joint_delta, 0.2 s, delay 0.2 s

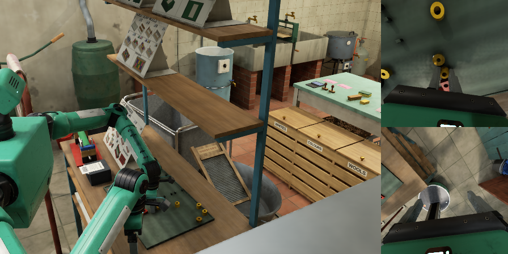R joints 72 53 -53 116 -90 115 -120, 506 -280 1186, 0 0 -100, 0 -100 0, 110. L joints 75 49 -103 107 73 -70 61, 519 246 888, -1 0 -100, 0 -100 0, 20. Torso joints 744. Base. Camera 621 -1097 1957, 5 90 -44, 100 -5 0

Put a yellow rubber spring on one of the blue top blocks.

R499501500501499499500500 L538516507530529471501480 T501
